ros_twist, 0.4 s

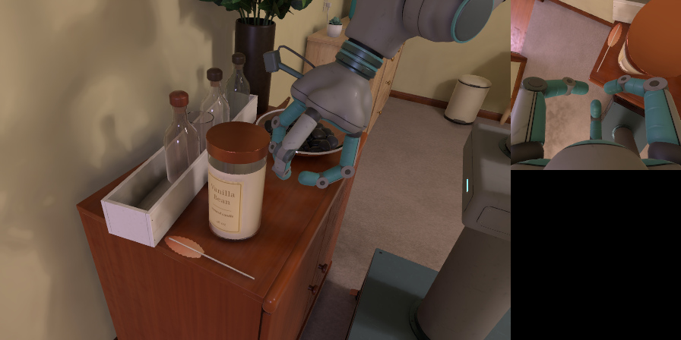R 432 384 219, 29 32 -90, -5 -94 -35, 32, tips 0 -24 161, 23 13 161, -23 13 161. Camera 291 798 522, 35 -75 -56, -88 -47 6

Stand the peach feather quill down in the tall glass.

twist: {linear: {x: 0.041, y: 0.146, z: -0.137}, angular: {x: -0.36, y: 0.22, z: 0.02}}
gripper: {position: 0.020}
thumb: {thumb_x: 0.000, thumb_y: 0.011, thumb_z: -0.002}
index: {index_x: -0.009, index_y: -0.006, index_z: -0.003}
middle: {middle_x: 0.010, middle_y: -0.006, middle_z: -0.003}
